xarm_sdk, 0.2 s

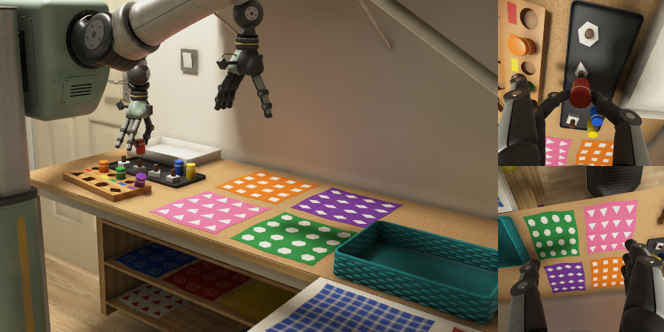R 380 -363 1111, 0 1 -100, 1 100 1, 126, tips 0 -75 145, 23 74 147, 0 74 147, -23 74 147. L 512 210 896, 0 0 -100, 99 13 0, 27, tips 0 22 145, 23 -87 142, 0 -22 146, -23 -79 145. Base. Camera -724 -1275 1373, 75 60 -28, 64 -77 3
right.set_servo_cartesian([380.1, -362.8, 1110.6, 179.7, -0.3, 179.6])
right.set_gripper_position(850)
right.move_thumb(0.0, -75.3, 145.1)
right.move_index(23.0, 73.6, 146.7)
right.move_middle(0.0, 73.6, 146.7)
right.move_ring(-23.0, 73.6, 146.7)
left.set_servo_cartesian([512.3, 210.3, 896.3, 179.8, 0.2, 97.2])
left.set_gripper_position(180)
left.move_thumb(0.0, 22.3, 144.7)
left.move_index(23.0, -86.8, 141.5)
left.move_middle(0.0, -22.1, 146.5)
left.move_ring(-23.0, -79.3, 144.8)
base.move(0.0, 0.0, 0.0)

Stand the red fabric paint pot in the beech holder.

right.set_servo_cartesian([380.0, -362.9, 1110.7, 179.7, -0.3, 179.6])
left.set_servo_cartesian([483.2, 235.9, 896.7, 179.9, 0.1, 95.2])
left.set_gripper_position(79)
left.move_thumb(0.0, 13.6, 142.7)
left.move_index(23.0, -88.6, 140.2)
left.move_middle(0.0, -9.1, 141.6)
left.move_ring(-23.0, -79.2, 144.9)
